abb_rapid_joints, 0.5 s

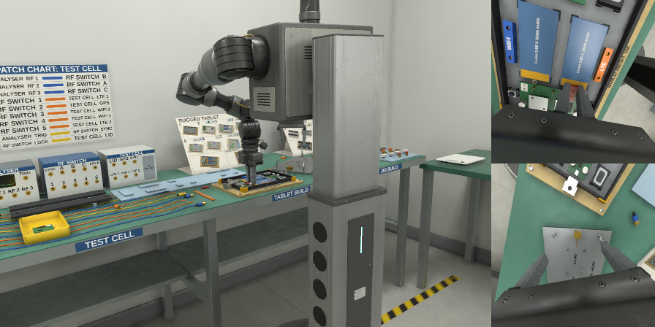R joints 98 34 -119 107 -65 -1 -152, 492 -257 142, 0 0 -100, 72 69 0, 100. L joints 79 1 -115 103 -68 -17 -75, 380 34 35, 0 0 -100, -100 -7 0, 13. Torso joints 812. Base. Camera -915 798 434, 85 -49 -21, -50 -86 -4
T_ROB_R: MoveAbsJ [97.7,33.6,-118.6,107.1,-65.1,-0.8,-152.0], vmax, fine, tool0;
T_ROB_R: g_MoveTo 100.1;
T_ROB_L: MoveAbsJ [78.5,1.4,-114.7,103.3,-68.1,-16.7,-75.1], vmax, fine, tool0;
T_ROB_L: g_MoveTo 13.3;
Set_torso [812.1];
Set_base [0.0,0.0,0.0];

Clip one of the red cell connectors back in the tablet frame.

T_ROB_R: MoveAbsJ [97.7,33.6,-118.6,107.1,-65.1,-0.9,-152.1], vmax, fine, tool0;
T_ROB_L: MoveAbsJ [78.5,1.5,-114.7,103.3,-67.9,-16.7,-75.2], vmax, fine, tool0;
T_ROB_L: g_MoveTo 28.3;
